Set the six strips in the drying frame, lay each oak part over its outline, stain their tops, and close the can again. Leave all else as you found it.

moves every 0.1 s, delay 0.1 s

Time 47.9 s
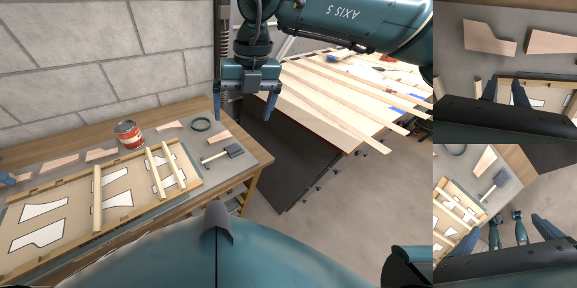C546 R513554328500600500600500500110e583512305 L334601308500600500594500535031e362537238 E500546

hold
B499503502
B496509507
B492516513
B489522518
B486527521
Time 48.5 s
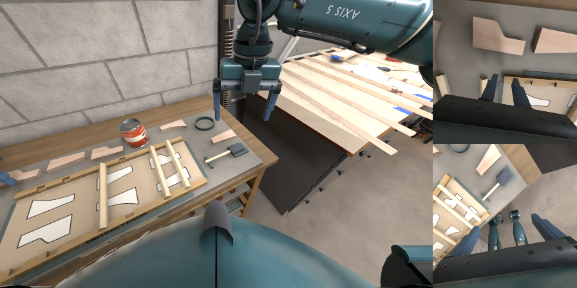C546 R513554328500600499600500500110e583512305 L334601308500600500594500535031e362536238 E500546

B485531524
B484533525
B484532525
B484530524
B486526522
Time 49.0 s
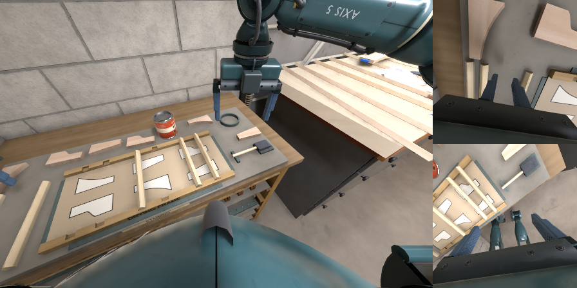C546 R513554328500600499600500500110e583512305 L334601308500600500594500535031e362536238 E500546

B489522518
B492516513
B496509507
hold
hold
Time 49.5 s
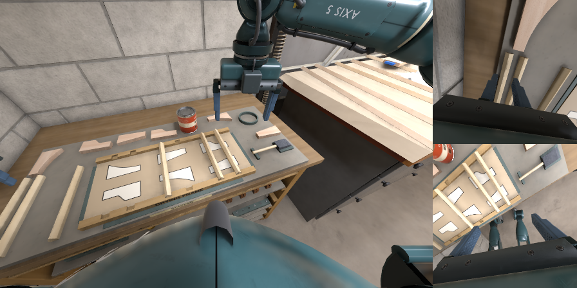C546 R513554328500600500600500500110e584512305 L335601308500600500594500535031e362537238 E500546

hold
hold
hold
hold
L500507497
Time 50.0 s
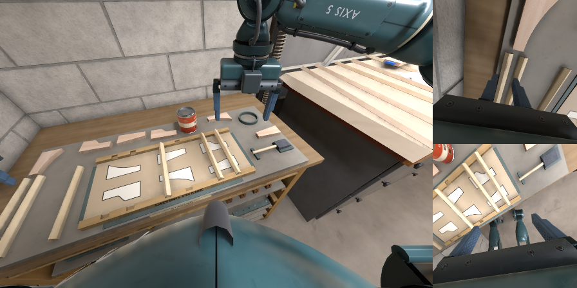C546 R513554328500600500600500500110e583512305 L334601308500600500594500535031e362537238 E500546

L500515494500501500500
L500521494
L500522497
L500520499
L500516500
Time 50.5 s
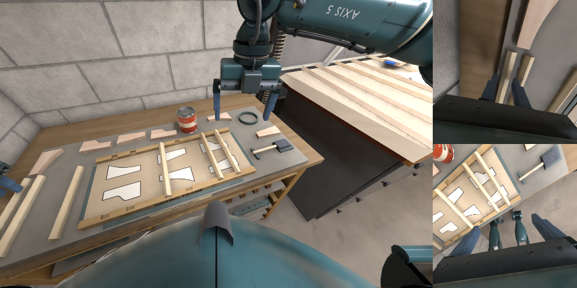C546 R513554328500600500600500500110e583512305 L334609306500600500594500534031e362537238 E500546

L500510500
L500504500500500500469
hold
hold
hold
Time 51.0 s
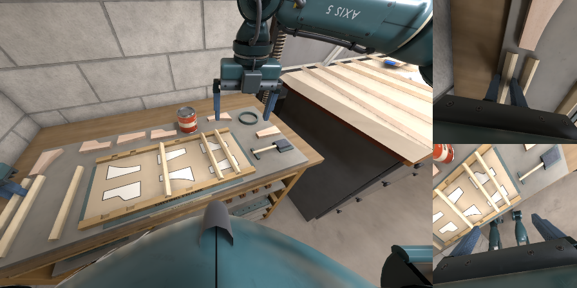C546 R513554328500600500600500500110e583512305 L334614306500600500594500534020e362537239 E500546

L500498500
L500489500
L502479501
L513472505
L527472510500500498500
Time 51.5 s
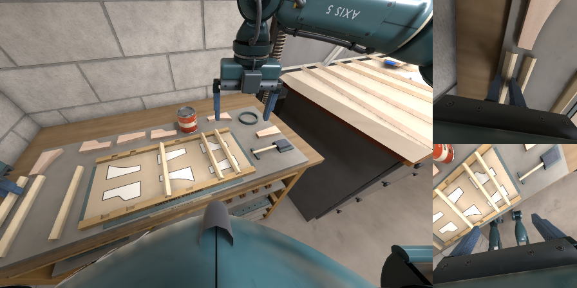C546 R513554328500600500600500500110e583512305 L335609306500600500594500534019e362537238 E500546

L542480516500500497500
L555490521501500496500
L562497523501500496500
L562500523501500496500
L562501522501500496500
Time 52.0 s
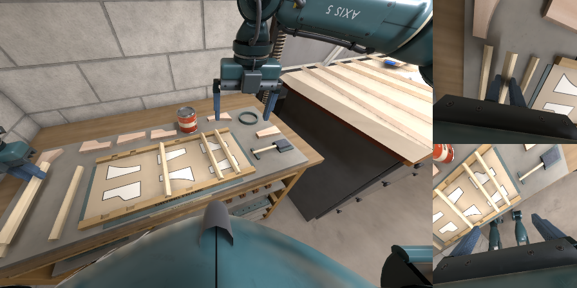C546 R513554328500600500600500500110e583512305 L359600315504600502594495534019e362537239 E500546

L562500523501500495500
L562500523501500495500
L562501523501500496500e505507533
L561501523501500496500
L559501522501500496500
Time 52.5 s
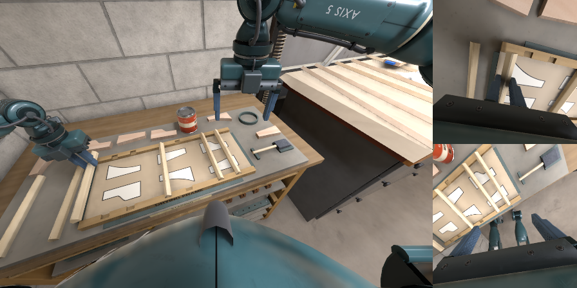C546 R513554328500600500600500500110e583512305 L393601327511599503593488534019e364541254 E500546

L550505518500500497500
L538508514500500497500
L522511508
L509512503
L502509501
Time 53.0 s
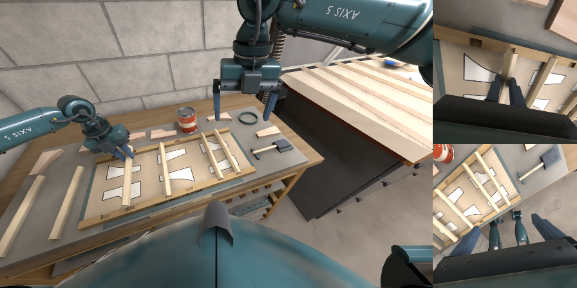C546 R513554328500600500600500500110e583512305 L417604336516599504593483534019e369546269 E500546

L501505500
L500502500
hold
hold
L500503500
L501507500501500500500
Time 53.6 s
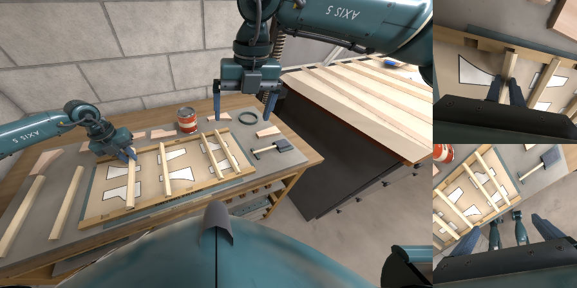C546 R513554328500600500600500500110e583512305 L418607337517599504592483534019e370547270 E500546

L501509500
L500507500
L498506502501500501500
L496507503
L494507504501499502500
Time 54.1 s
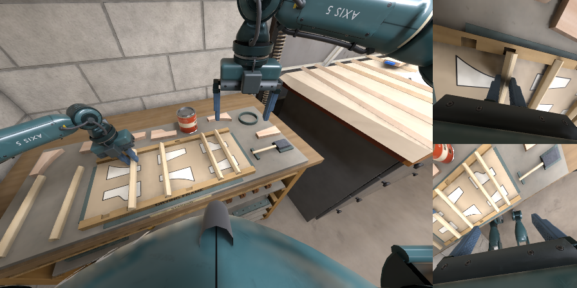C546 R513554328500600500600500500110e583512305 L418609337517598505592483534019e369548270 E500546

L494508503500499503500
L495509501499501505500
L496509500498503507500
L498511499497502510500
L500512499496500511500
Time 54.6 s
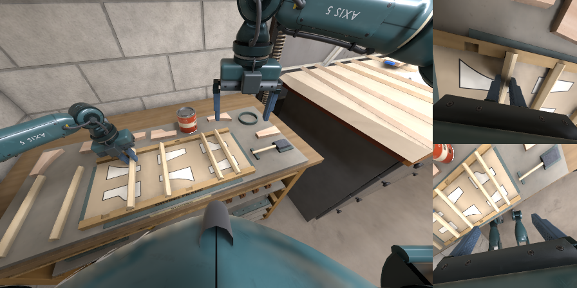C546 R513554328500600500600500500110e583512305 L417609338511599505594488533019e370548272 E500546

L501511499496500508500
hold
L501512499498500501500
hold
hold
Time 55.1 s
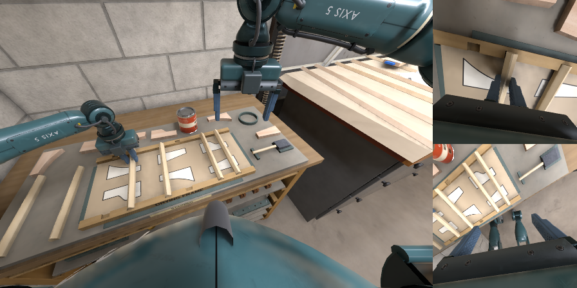C546 R513554328500600500600500500110e583512305 L417610338500600502594499533019e372548276 E500546

L501505498502501492500
L501500497504501486500
L500499497503500490500
hold
L499501498499500499500
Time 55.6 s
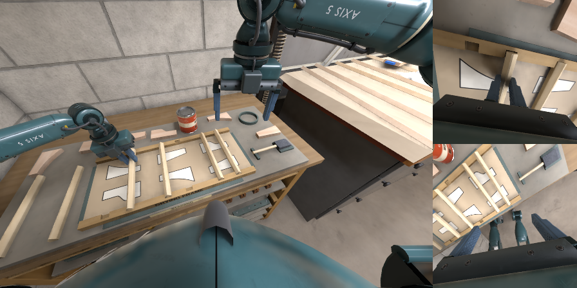C546 R513554328500600500600500500110e584512305 L417609337513599506593486533019e370547270 E500546

L497501498498499499500
L497502498498499501500
L498502499497499504500
L499504500496500508500
L500504501496500510500
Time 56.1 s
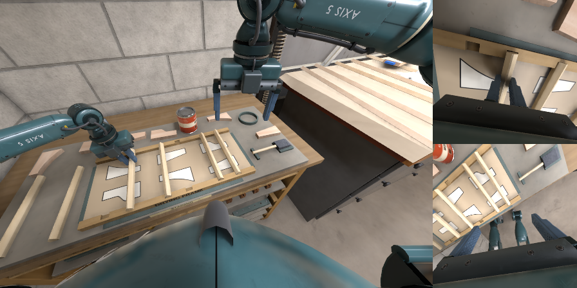C546 R513554328500600500600500500110e583512305 L417610337511599504593488534019e370548271 E500546

L500502501497501507500
L500501501499501503500
hold
hold
L500501501
L500502501501500500512
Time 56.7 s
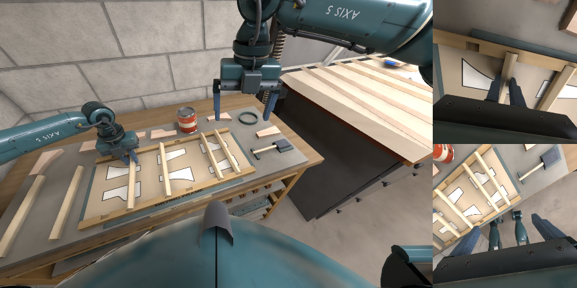C546 R513554328500600500600500500110e583512305 L417611337501600499594499534019e373549276 E500546

hold
hold
hold
L501498500
L500490500e500492502
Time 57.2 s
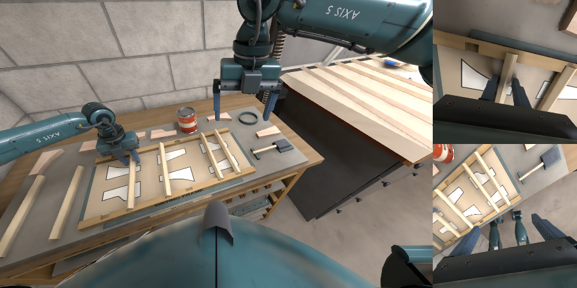C546 R513554328500600500600500500110e583512305 L417611337501600500594499534031e373549276 E500546

L499481499e498491499
L492472497e495491493
L482467493e492488487
L466473488
L453484483499500501500
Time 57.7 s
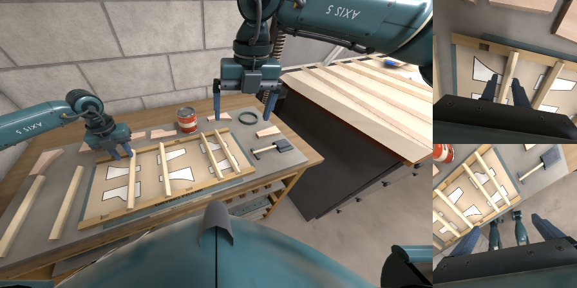C546 R513554328500600500600500500110e583512305 L413600336501600501594499534031e370544272 E500546

L446493480
L444498480
L443500479
L443500479
L443499479501500501500
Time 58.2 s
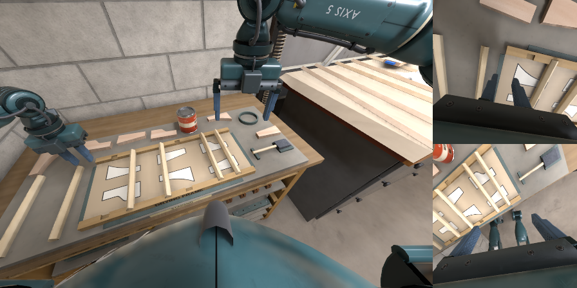C546 R513554328500600500600500500110e583512305 L384595325501600500594499534031e363540253 E500546

L442499479
L444500480
L447502481
L456505484500499501500
L466508487
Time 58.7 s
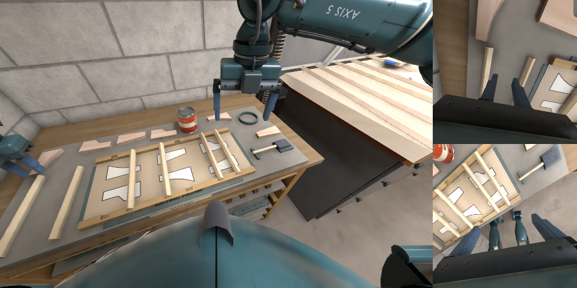C546 R513554328500600500600500500110e583512305 L353596314501600501594499534031e362536239 E500546

L480512493
L493513497
L499509500
L500504500
hold
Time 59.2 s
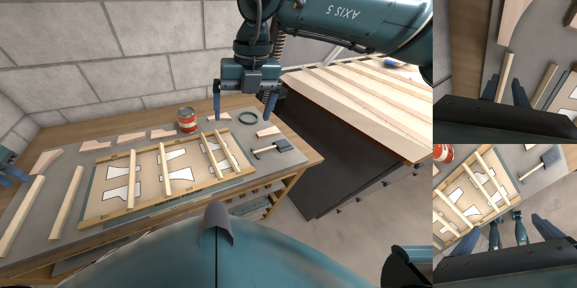C546 R513554328500600500600500500110e583512305 L343601311500600501594500535031e362536238 E500546

hold
hold
L501507498
L502515496499501500500
L501521496
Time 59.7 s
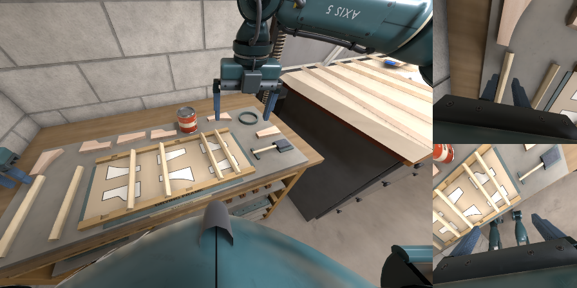C546 R513554328500600500600500500110e583512305 L343603310500600500594500534031e362536238 E500546

L501523498
L500520499
L500515500
L500510500
L500504500500500500469
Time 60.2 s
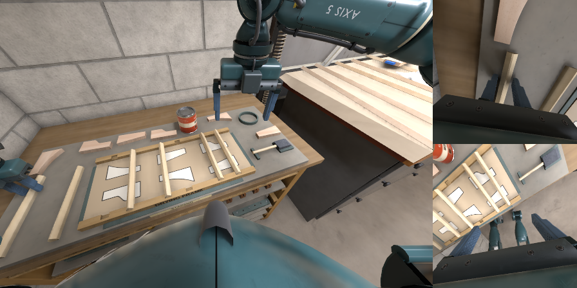C546 R513554328500600500600500500110e583512305 L344614309500600500594500534031e362537239 E500546

L500501500
hold
hold
L500499500
L500492500
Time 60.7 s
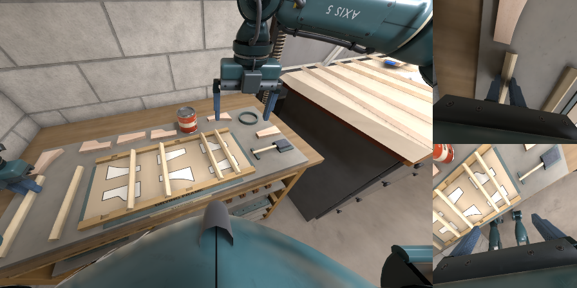C546 R513554328500600500600500500110e583512305 L344614309500600500594500534019e362537239 E500546

L501483501
L507481503
L517482506499500501500
L531485511498500503500
L544487517498500503500
